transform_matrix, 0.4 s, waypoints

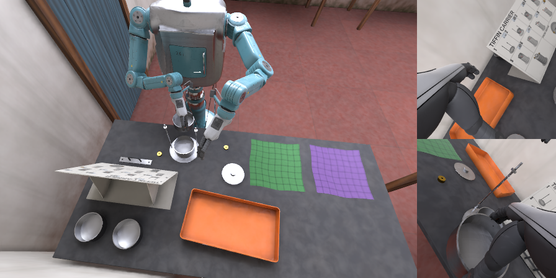R 423 12 115, 0 0 -100, 94 33 0, 96, tips 15 -18 120, 22 110 122, 4 108 125. L 652 185 301, 0 0 -100, -89 45 0, 96, tips 15 36 106, 21 -130 107, 4 -131 108. Base. Camera 1036 205 965, -51 -5 -86, -11 99 2
right matrix: -0.328 0.945 -0.003 0.423 0.945 0.328 0.002 0.012 0.003 -0.002 -1.000 0.115; gripper: 0.096; thumb: 0.015 -0.018 0.120; index: 0.022 0.110 0.122; middle: 0.004 0.108 0.125
left matrix: -0.448 -0.894 -0.001 0.652 -0.894 0.448 -0.002 0.185 0.002 0.001 -1.000 0.301; gripper: 0.096; thumb: 0.015 0.036 0.106; index: 0.021 -0.130 0.107; middle: 0.004 -0.131 0.108
base: 0.000 0.000 0.000

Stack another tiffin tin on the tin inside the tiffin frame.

right matrix: -0.341 0.940 -0.007 0.483 0.940 0.341 -0.010 0.030 -0.007 -0.010 -1.000 0.111; thumb: 0.014 -0.013 0.121; index: 0.020 0.102 0.125; middle: 0.004 0.102 0.126
left matrix: -0.443 -0.897 -0.002 0.653 -0.897 0.443 0.001 0.184 0.000 0.002 -1.000 0.301; thumb: 0.015 0.036 0.107
base: 0.001 0.000 0.001
